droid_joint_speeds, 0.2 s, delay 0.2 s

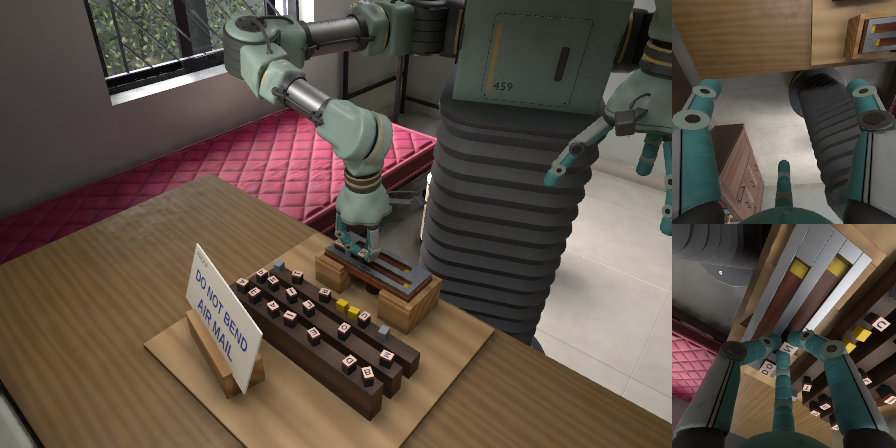R joints 92 50 -108 117 -116 91 -117, 405 -235 117, -11 3 -99, 91 -39 -12, 11, tips 0 -12 147, 13 6 148, -12 6 148. L joints 115 29 -97 102 -103 111 -54, 462 110 344, 0 0 -100, 0 -100 0, 142, tips 0 82 147, 71 -41 147, -71 -41 147. Torso joints 404. Base. Camera 1075 -83 659, -78 -24 -58, -30 95 0

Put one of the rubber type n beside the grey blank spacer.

[-0.02, -0.01, -0.01, 0.00, -0.02, -0.02, 0.02, 1.00, 0.000, 0.000, 0.000, 0.000, 0.000, 0.000, 0.000, 0.000, 0.000, 0.00, 0.00, 0.00, 0.00, 0.00, 0.00, 0.00, 0.00, 0.000, 0.000, 0.000, 0.000, 0.000, 0.000, 0.000, 0.000, 0.000, 0.000, 0.000, 0.000, 0.00]
